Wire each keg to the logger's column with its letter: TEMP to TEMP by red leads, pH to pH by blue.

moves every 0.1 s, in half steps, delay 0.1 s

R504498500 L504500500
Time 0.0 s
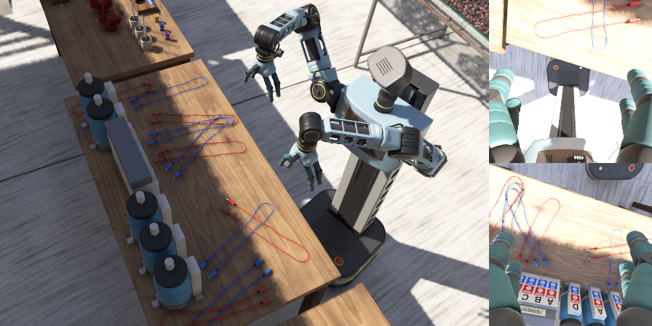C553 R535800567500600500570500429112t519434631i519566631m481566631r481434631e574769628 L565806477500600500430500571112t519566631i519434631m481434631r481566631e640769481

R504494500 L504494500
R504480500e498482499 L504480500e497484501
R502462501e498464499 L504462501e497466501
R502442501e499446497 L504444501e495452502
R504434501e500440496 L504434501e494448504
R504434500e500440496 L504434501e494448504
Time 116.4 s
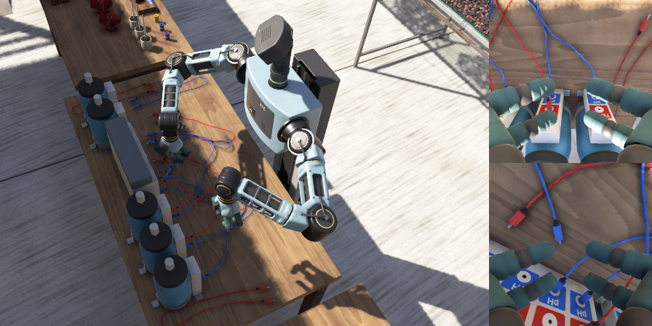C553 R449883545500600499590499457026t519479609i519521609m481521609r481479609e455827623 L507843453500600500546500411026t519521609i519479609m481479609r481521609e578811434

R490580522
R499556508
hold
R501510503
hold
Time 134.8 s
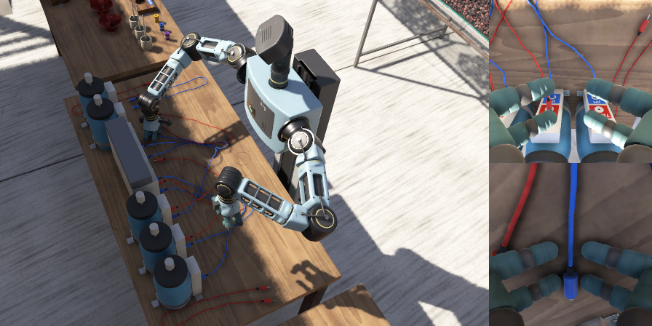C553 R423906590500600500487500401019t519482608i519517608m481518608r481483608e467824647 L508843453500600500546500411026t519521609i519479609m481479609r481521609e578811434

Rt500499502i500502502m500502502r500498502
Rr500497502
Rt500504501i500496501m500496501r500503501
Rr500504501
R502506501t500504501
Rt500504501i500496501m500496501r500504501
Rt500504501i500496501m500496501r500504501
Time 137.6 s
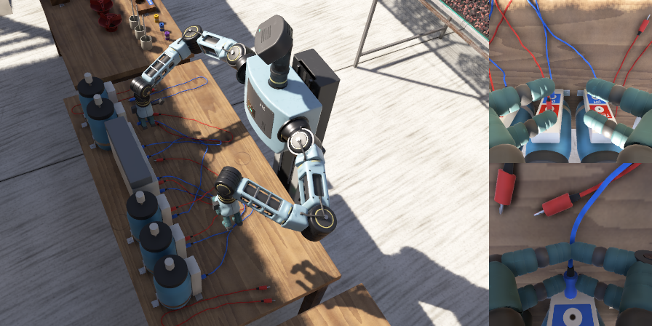C553 R413896600497600498546500411000t519495607i519506607m481511607r481489607e468818651 L507843453500600500546500411026t519521609i519479609m481479609r481521609e578811434

hold
hold
R486496491
R471494480
R464494478498498499500
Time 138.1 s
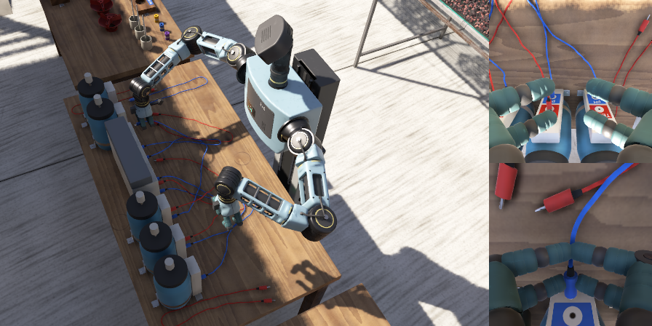C553 R411896599497600499546500411000t519495607i519506607m481511607r481489607e467819650 L507843454500600500546500411026t519521609i519479609m481479609r481521609e578811434

R467496479
R473498486
R479498488
R482498491
R483498489501500503500
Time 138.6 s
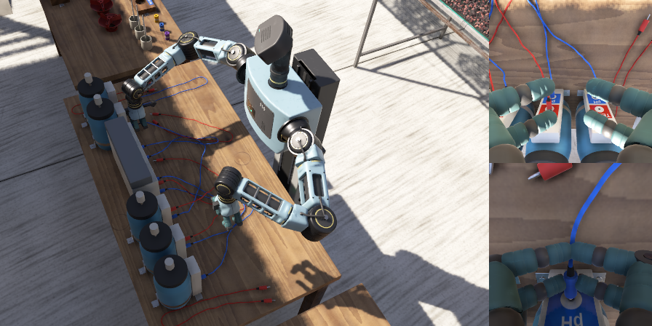C553 R406896596497600498547499412000t519495607i519506607m481511607r481489607e464822645 L507843454500600500546500411026t519521609i519479609m481479609r481521609e578811434

R477498487
R473498486
R475498486
R484500492
R494500498
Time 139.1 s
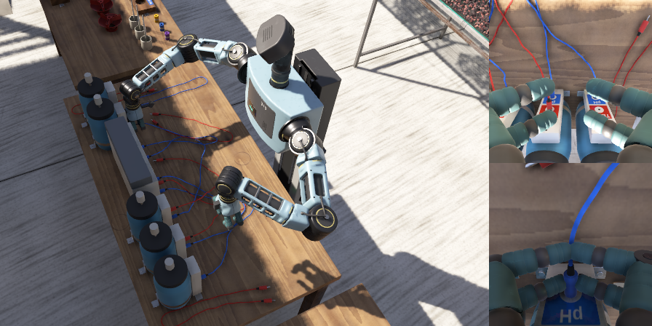C553 R404895594496600499547500412000t519495607i519505607m481511607r481489607e462823642 L508843454500600500546500411026t519521609i519479609m481479609r481521609e577812434

R505500504
R507500505
hold
hold
hold
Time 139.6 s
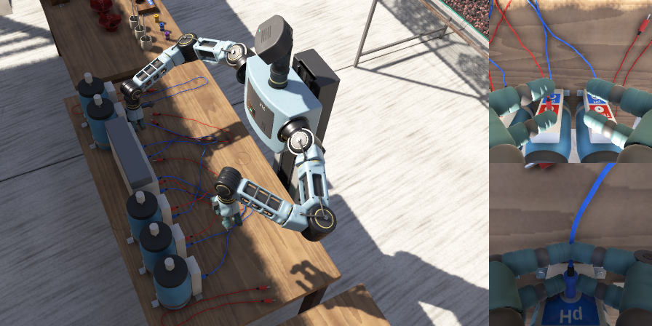C553 R404895595496600498547500412000t519495607i519505607m481511607r481489607e463822644 L507843453500600500546500411026t519521609i519479609m481479609r481521609e578812434

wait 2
R500500500t500509492i500485485m500483485r500516486
R498500499t500500498i500496494m500493494r500507494
Rt500488501i500510500m500505500r500495500
R500500500t500484503i500516502m500510502r500490502
R502498501t500484503i500517503m500510502r500490502
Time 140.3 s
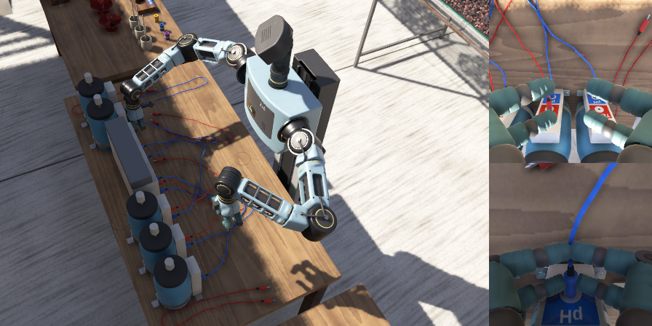C553 R404896595496600499547500412003t519490607i519509606m481514607r481487607e463822644 L508843453500600500546500411026t519521609i519479609m481479609r481521609e578811434

R504494501t500491502m500508502r500492502
R510474506500508500500t500497500i500504501m500503501r500497501
R518456509501520498500t500501500
R536444518499542497500t500501500
R554448527500566496500
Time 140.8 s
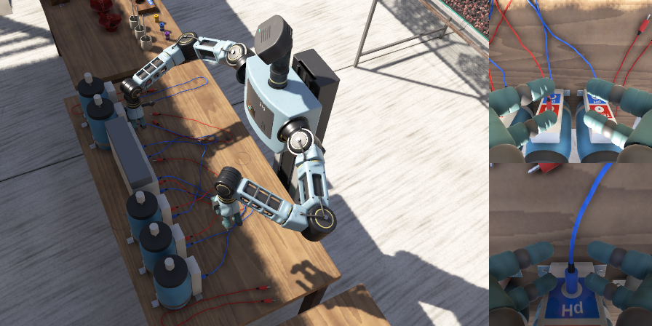C553 R405891595496600499541500409027t519478609i519522609m481522609r481479609e464820647 L507843453500600500546500411026t519521609i519479609m481479609r481521609e578811434

R574468537500588496500
R585492541500602496500
R587518542500600494500
R580534537500588496500
R562546528500562496500
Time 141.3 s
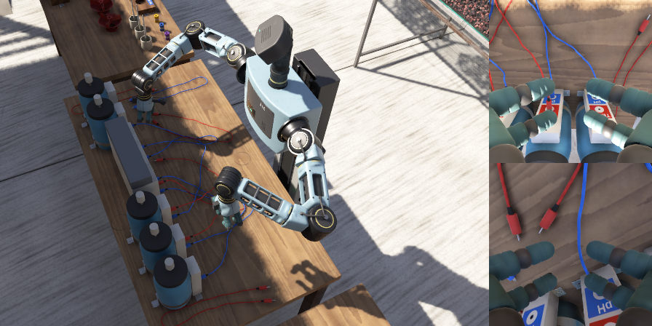C553 R420888602498600500482500402027t519479609i519521609m481522609r481479609e472813657 L507843454500600500546500411026t519521609i519479609m481479609r481521609e578811434

R544548519499538497500
R525536512
R513520505
hold
hold
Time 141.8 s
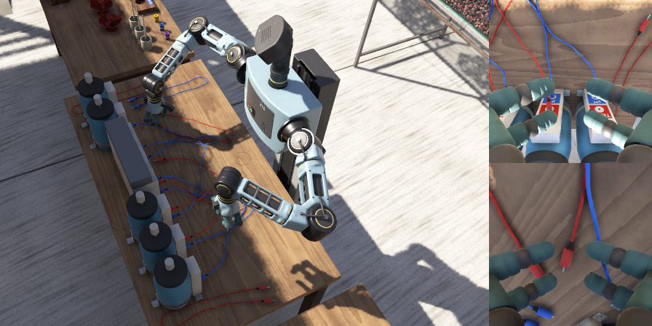C553 R427895605500600500461500408027t519479609i519521609m481522609r481479609e474812659 L507843453500600500546500411026t519521609i519479609m481479609r481521609e578811434

hold
R504520500
R505540498
R505554498
R504552500e489520485
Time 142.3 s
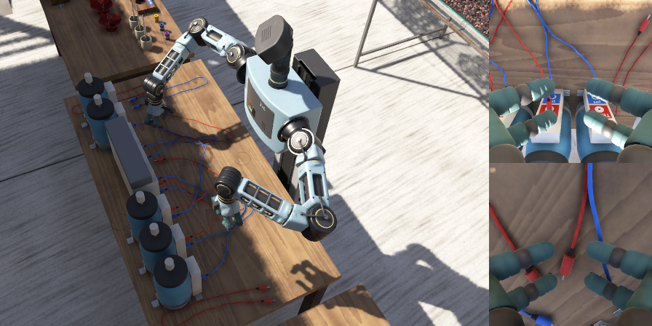C553 R427900605500600500461500408027t519479609i519521609m481522609r481479609e473814658 L507843453500600500546500411026t519521609i519479609m481479609r481521609e578811434

R504542500
R504530501
R502518501
Rm500499500
hold
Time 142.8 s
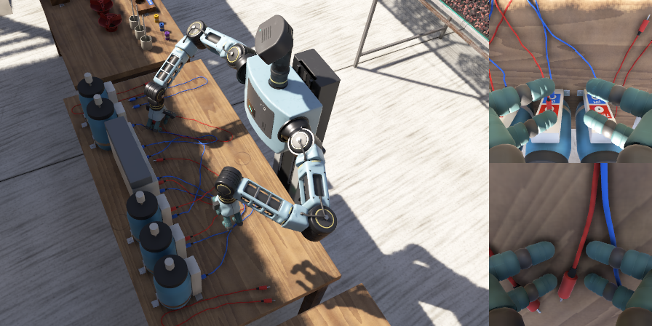C553 R427906605499600500461500408026t519479609i519521609m481521609r481479609e472816657 L508843453500600500546500411026t519521609i519479609m481479609r481521609e578811434

hold
Rt500505500i500495500m500495500r500505500
hold
Rm500495500
Rt500504501i500496501m500496501r500504501
Rt500504501i500496501m500496501r500504501
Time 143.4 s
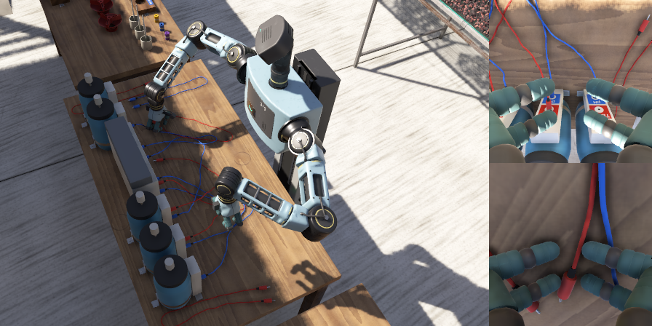C553 R427906605499600500461499408018t519484608i519517608m481517608r481483608e472816657 L508843453500600500546500411026t519521609i519479609m481479609r481521609e578812434

Rt500504501i500496501m500496501r500504501
Rt500504501i500496501m500496501r500504501
Rt500504501i500496501m500501501r500499501
Rt500504500i500496500m500501500
Rt500505500i500495500
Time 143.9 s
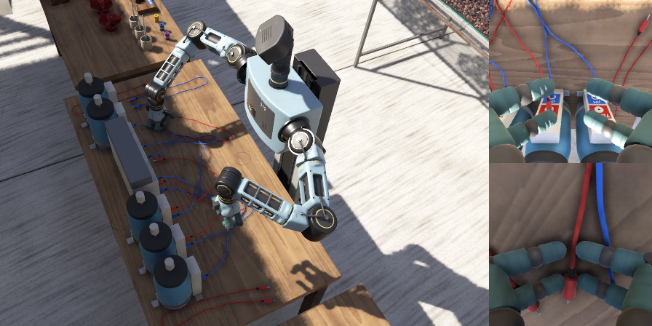C553 R427906605499600500461499408005t519490609i519511609m481514609r481486609e472816657 L508843453500600500546500411026t519521609i519479609m481479609r481521609e578812434

Rt500504500
Rt500504501i500496501r500499501
Rt500504501i500496501
Rt500500501i500499500r500500501
Rt500505496i500491494m500491495r500509495
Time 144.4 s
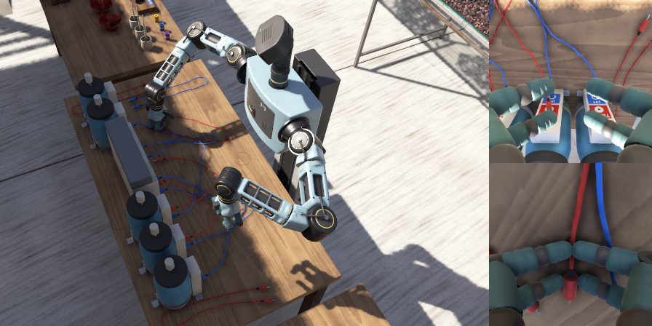C553 R427906605500600499461499408000t519495609i519509609m481515609r481486609e472816657 L508843453500600500546500411026t519521609i519479609m481479609r481521609e578811434

Rt500510491i500484486m500483487r500517487
R502502501500498500500t500513487i500480480m500479481r500521481
R500484500500490500500m500481483r500519483
R497462501500480500500t500512489i500482482
R490438498502458501500i500482484
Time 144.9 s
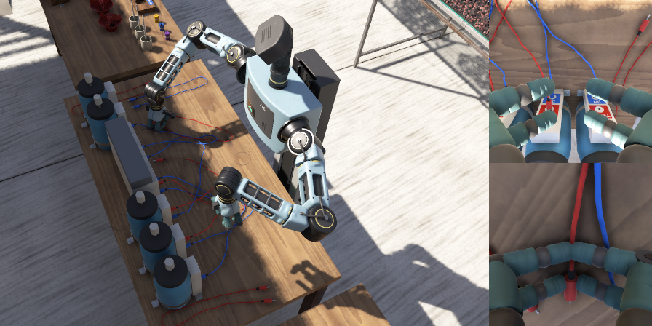C553 R427904605500600499465499406000t519496607i519506607m481512607r481489607e472815657 L507843453500600500546500411026t519521609i519479609m481479609r481521609e578812434

R486426497501436503500
R478418491500414504500
R472418489500402504500t500511490
R464422488500404504500
R461432485499416502500i500483483
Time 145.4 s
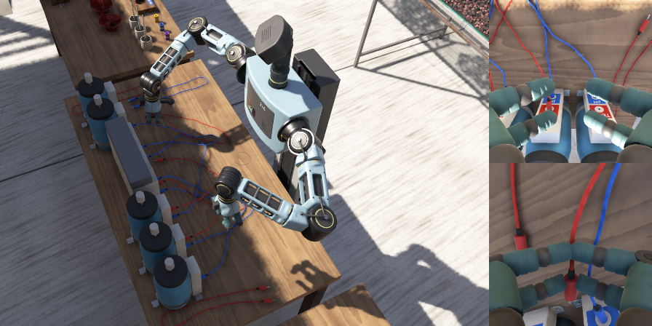C553 R422889603497600499519500402000t519496607i519506607m481512607r481489607e473811658 L507843453500600500546500411026t519521609i519479609m481479609r481521609e578811434

R457450484499438502500
R458468482499462502500
R469484486
hold
R495498496500498500500
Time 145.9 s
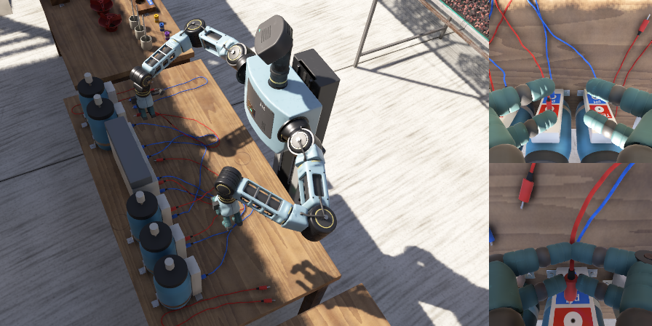C553 R415882600497600498545500411000t519496607i519506607m481512607r481489607e469813655 L507843453500600500546500411026t519521609i519479609m481479609r481521609e578811434

hold
hold
hold
R488496493502496501500
R475494486503494499500
R469492482503492497500
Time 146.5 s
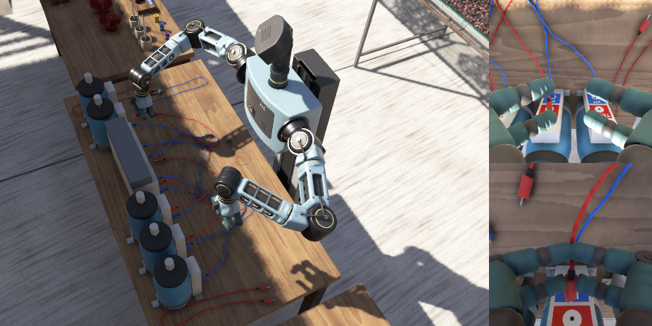C553 R414882600497600498547500412000t519496607i519506607m481512607r481489607e468814653 L507843453500600500546500411026t519521609i519479609m481479609r481521609e578811434

R469494482501492496500
R475496486
R478498490
R482498491
R482500491
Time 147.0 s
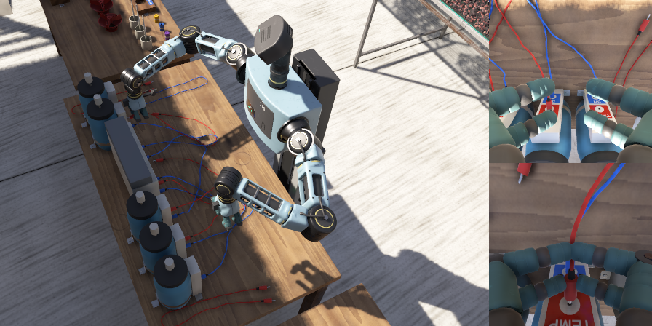C553 R408882597500600499550500413000t519496607i519506607m481512607r481489607e465816649 L507843453500600500546500411026t519521609i519479609m481479609r481521609e578811434

R477498487
R472498485
R475498486
hold
R496498499
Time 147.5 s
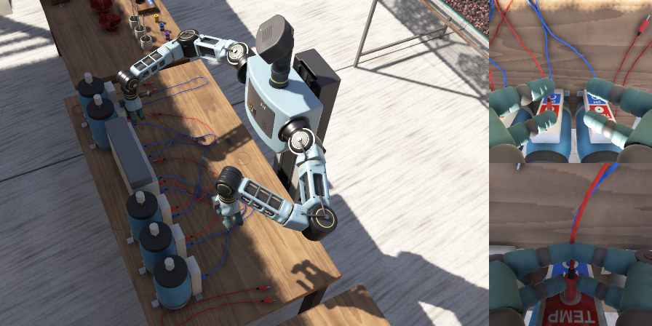C553 R405882595500600499550500414000t519496607i519506607m481512607r481489607e462818645 L508843454500600500546500411026t519521609i519479609m481479609r481521609e577812434

R506500502m500481483
R507500503
R507498503
R506498502
hold
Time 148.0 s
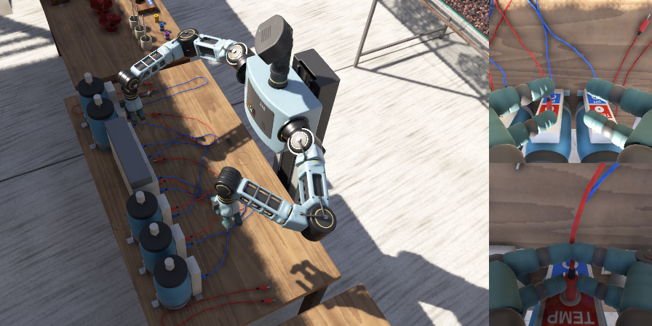C553 R405882595499600499550500414000t519496607i519506607m481512607r481489607e463818646 L507843453500600500546500411026t519521609i519479609m481479609r481521609e578811434

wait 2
R500498500r500518484
R498498499t500505494i500489490m500487489r500512490
Rt500493500i500503498m500499497r500500498
Rt500484502i500514502m500508501r500491502
R500498500t500483502i500516502m500509502r500489502
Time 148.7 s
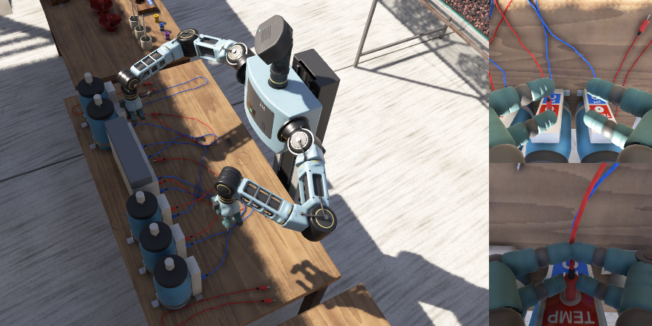C553 R405882595499600499550500414000t519493606i519507607m481513607r481488607e463818646 L508843453500600500546500411026t519521609i519479609m481479609r481521609e578811434

R504492501t500486502i500516502m500510502r500489502
R512472507500502500500t500495501i500507501m500505501r500494501
R525450514500508500500i500502500r500499500
R547446533500518500500t500502500i500499500m500499500r500501500
R567458554500530500500t500501500m500499500
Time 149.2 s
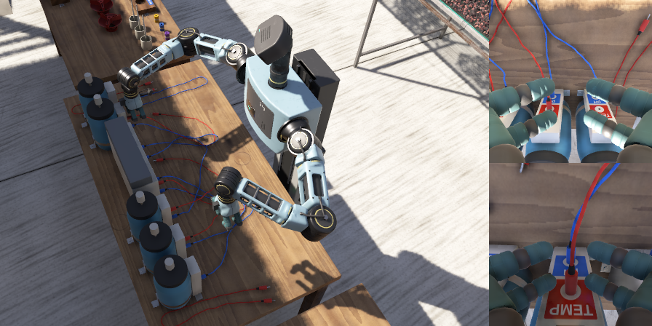C553 R407877596499600499548500412028t519478609i519522609m481522609r481478609e465815649 L507843453500600500546500411026t519521609i519479609m481479609r481521609e578811434

R577492574501540498500
R575520589501546498500
R569544595501548496500
R562560595501548498500
R550574581499544497500
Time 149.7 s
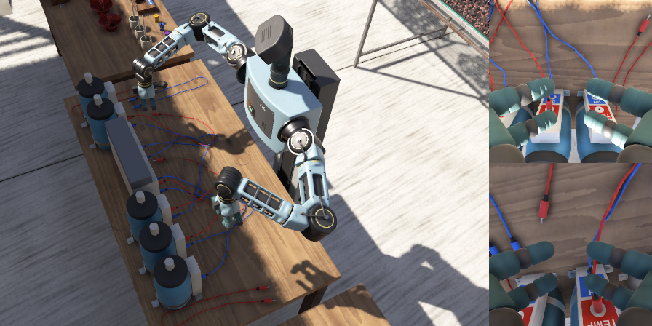C553 R420878612499600500522500402027t519479609i519521609m481521609r481479609e477804663 L507843454500600500546500411026t519521609i519479609m481479609r481521609e578811434

R538582562499538497500
R524580539501526498500
R512572520
R506548507
R504526501
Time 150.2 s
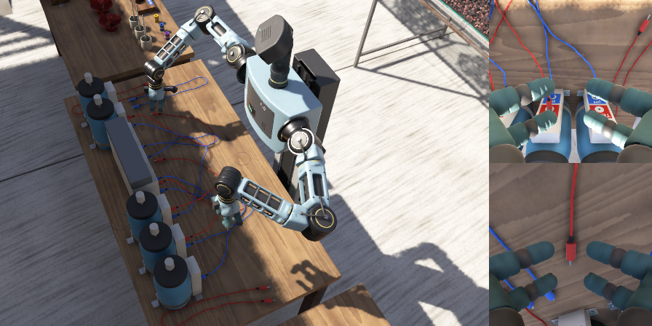C553 R426894622500600500501500400027t519479609i519521609m481521609r481479609e479804664 L507843453500600500546500411026t519521609i519479609m481479609r481521609e578811434

hold
hold
hold
hold
R503520497t500502499i500498499m500498499r500502499
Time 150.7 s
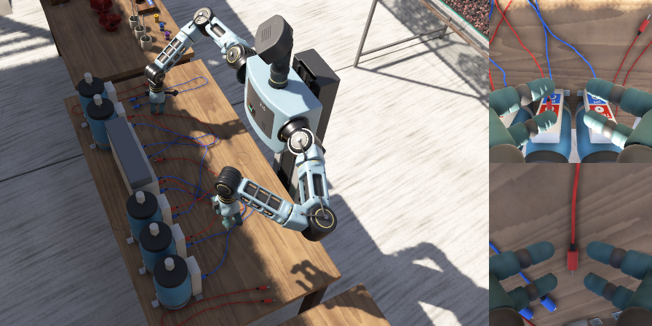C553 R426896622500600500501500400027t519479609i519521609m481521609r481479609e479804664 L507843453500600500546500411026t519521609i519479609m481479609r481521609e578811434

R506540496500502500500t500506496i500491495m500491495r500509495
R506552496t500503498i500496498m500496498r500504498
R505550498t500507496i500490494m500490494r500510494
R503540499499502502500t500499502i500503503m500503503r500497503
R504530500
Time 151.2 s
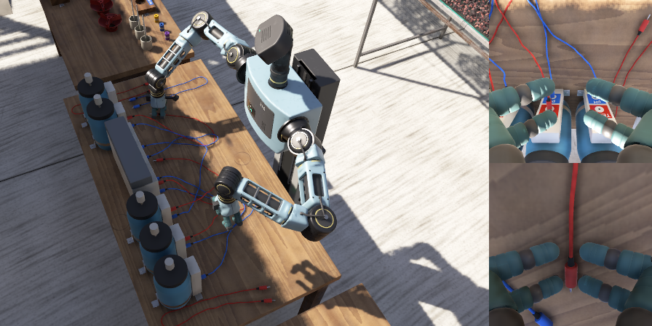C553 R427904621500600500500500400013t519485607i519514605m481513605r481487605e477809662 L507843453500600500546500411026t519521609i519479609m481479609r481521609e578811434

R502518501
R502508501t500498501i500503502
hold
hold
Rt500498502i500502502m500503502r500498502
hold
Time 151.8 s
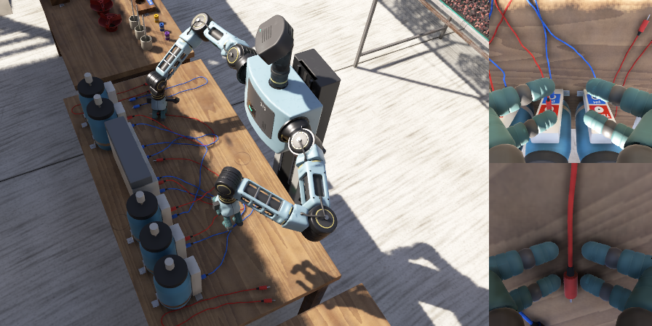C553 R427906621500600500500500400019t519482608i519517608m481518608r481482608e477809662 L508843453500600500546500411026t519521609i519479609m481479609r481521609e578811434

Rt500504501i500496501m500496501r500504501
hold
hold
Rt500504501i500496501m500496501r500504501
Rt500504501i500496501m500500501r500502501
Rt500504501i500496501r500499501
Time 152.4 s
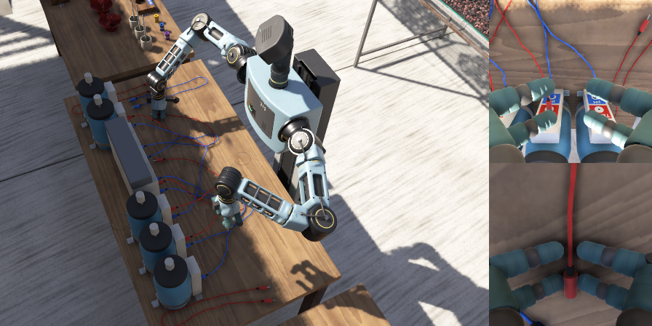C553 R427906621499600500500500400008t519488609i519512609m481513609r481487609e477809662 L508843453500600500546500411026t519521609i519479609m481479609r481521609e577812434

Rt500505500i500496500
Rt500505500i500495500
Rt500504501
Rt500504501i500496501
Rt500500501i500500501r500500501
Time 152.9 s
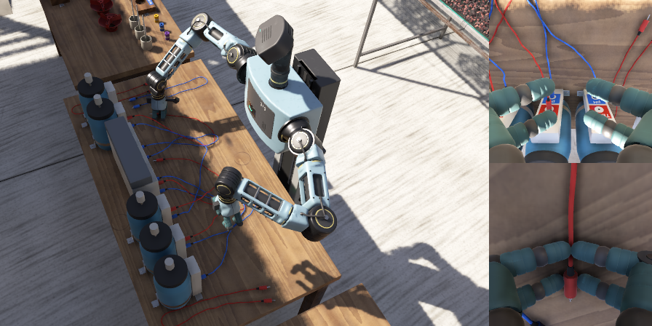C553 R427906621500600500500500400000t519493609i519508609m481514609r481486609e477809662 L508843453500600500546500411026t519521609i519479609m481479609r481521609e577812434

Rt500505496i500491494m500491495r500509495
Rt500510491i500484486m500483487r500517487
Rt500513487i500480480m500479481r500521481
R501488503
R502458501500498500500i500481482m500481483r500519483
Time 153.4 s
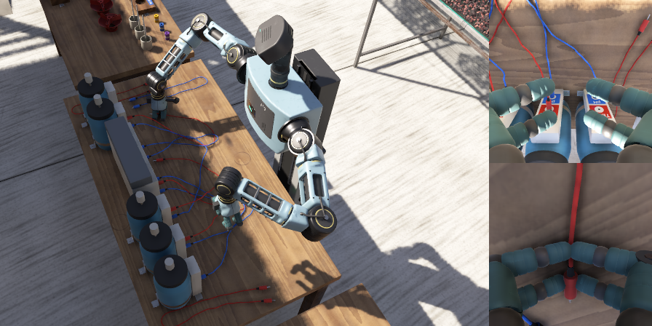C553 R427906621500600500500500400000t519495607i519506607m481511607r481489607e477809662 L507843453500600500546500411026t519521609i519479609m481479609r481521609e578812434

R502424494500492500500t500512489
R505398481499484502500i500483483
R511398455499474502500
R517416423499468502500
R521440395499462502500
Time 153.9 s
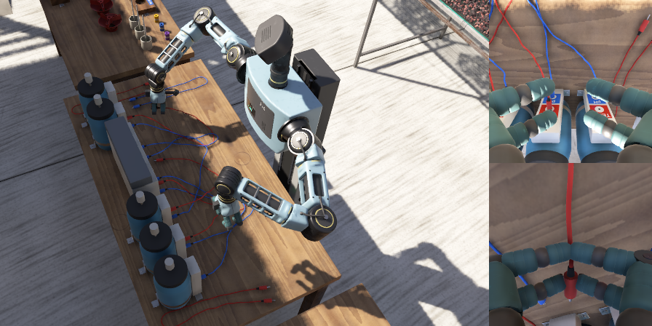C553 R428889615499600500511500401000t519495607i519505607m481511607r481489607e479803664 L508843454500600500546500411026t519521609i519479609m481479609r481521609e578811434

R522456376499460502500
R522468369499460502500e449548455
R523472367499462502500e444552444
R518478368499466502500
R511482371499470502500
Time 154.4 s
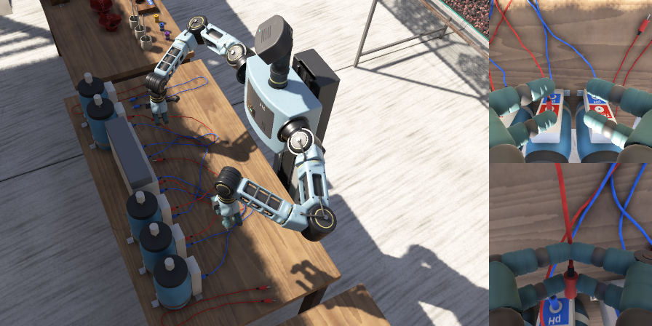C553 R432882589498600499537500407000t519495607i519505607m481511607r481489607e470813655 L507843453500600500546500411026t519521609i519479609m481479609r481521609e578811434

R499492384499478502500
R485500404
R482506435
R488504465
hold
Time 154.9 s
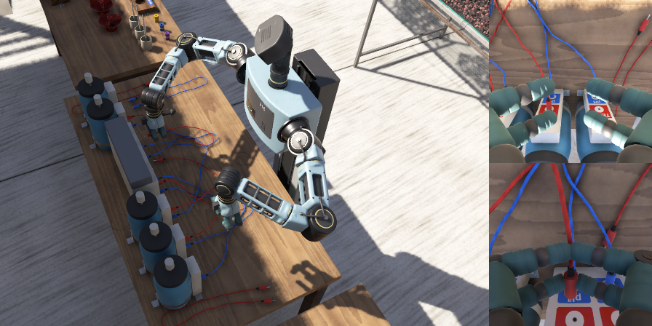C553 R429882571497600499546500411000t519495607i519505607m481511607r481489607e461821642 L507843453500600500546500411026t519521609i519479609m481479609r481521609e578811434

hold
hold
hold
R484498492500498500500
R468496483500496500500
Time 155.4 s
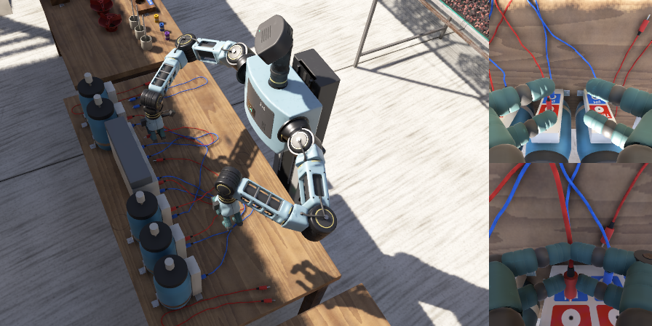C553 R429882571497600499546500411000t519495607i519505607m481511607r481489607e461821642 L507843453500600500546500411026t519521609i519479609m481479609r481521609e578811434

R461496479
R464496482500496500500
R473498486
R478498490
R482498491
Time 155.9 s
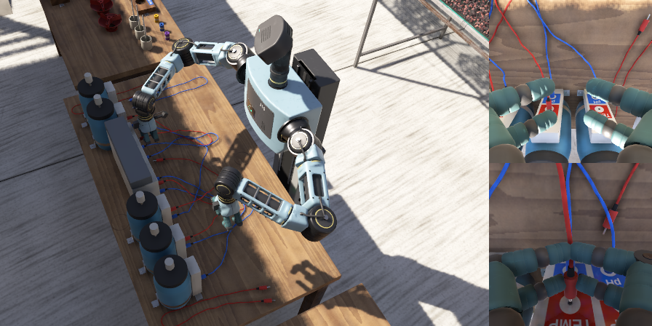C553 R422882567498600499548500412000t519495607i519505607m481511607r481489607e458823636 L507843453500600500546500411026t519521609i519479609m481479609r481521609e578811434

R482498491
R475498488
R470500484
R473500487
R482500491
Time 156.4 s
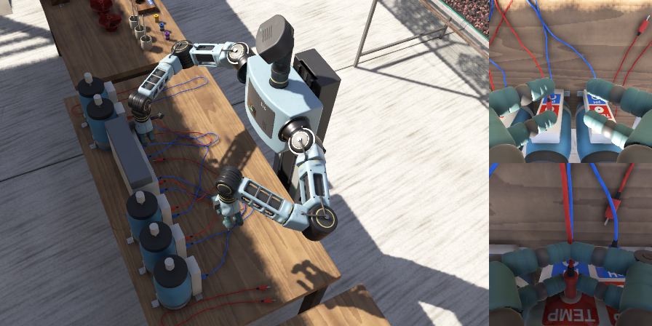C553 R419882566498600499548500413000t519495607i519505607m481511607r481489607e457824632 L508843454500600500546500411026t519521609i519479609m481479609r481521609e577811434

R494500498
R503500503
R505500504
hold
hold
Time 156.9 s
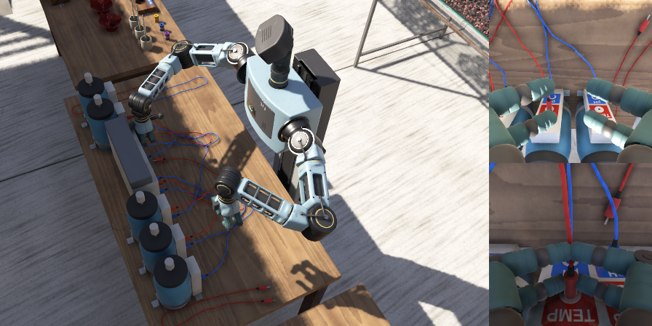C553 R419882566497600499548500412000t519495607i519505607m481511607r481489607e457823634 L507843453500600500546500411026t519521609i519479609m481479609r481521609e577811434

hold
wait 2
R500500500t500509492i500485486m500483485r500517486
R498500499t500500497i500496494m500492493r500507493
Rt500488501i500510501m500505500r500495500
R500498500t500484502i500516502m500509501r500490501
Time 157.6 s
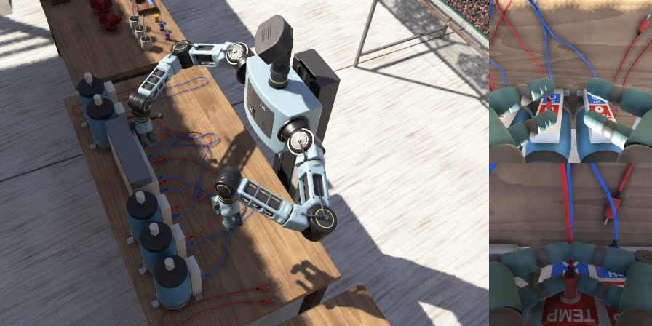C553 R419882566497600499548500412000t519492606i519506606m481512607r481487607e457823634 L508843453500600500546500411026t519521609i519479609m481479609r481521609e578811434

Rt500484503i500518503m500510502r500490502
R505492504t500491502i500512502m500509502r500492502
R516474519t500498501i500504501m500504501r500497501
R529454541500502500500m500501500
R537454576501506498500i500499500m500499500
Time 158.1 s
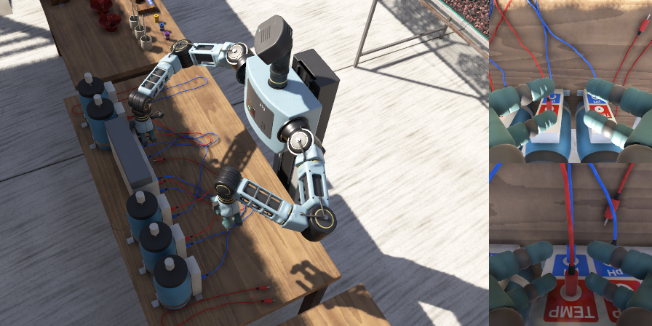C553 R421879568497600499548500412027t519478609i519522609m481522609r481478609e458822636 L507843453500600500546500411026t519521609i519479609m481479609r481521609e578811434

R540466609501510498500
R532488634501512496500
R524502644501512496500
R516514648501510496500
R511518644501510496500
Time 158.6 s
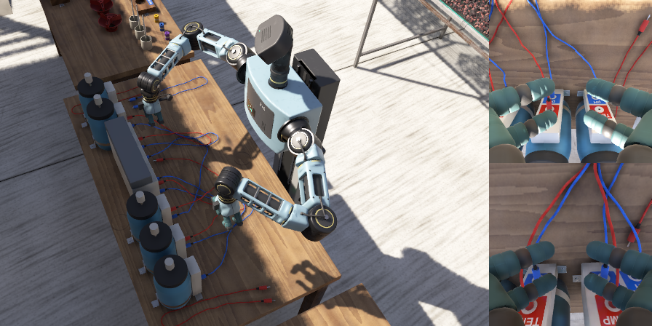C553 R427876592498600499542500409027t519479609i519521609m481521609r481478609e470811656 L507843454500600500546500411026t519521609i519479609m481479609r481521609e578811434

R506518624
R504516600
R502510563
R502504533
hold
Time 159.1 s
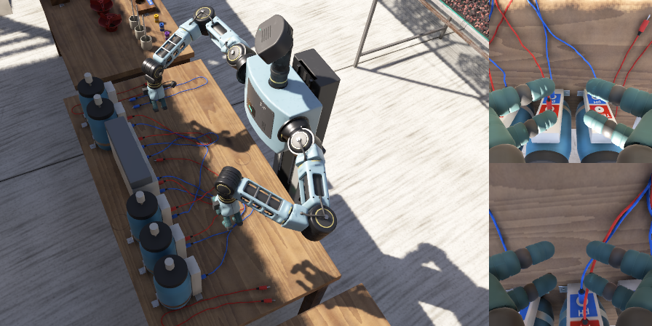C553 R427879611499600499539499408027t519479609i519521609m481521609r481478609e479802664 L507843454500600500546500411026t519521609i519479609m481479609r481521609e578811434

hold
hold
B500499500
B500491500
B499478500
B498463500
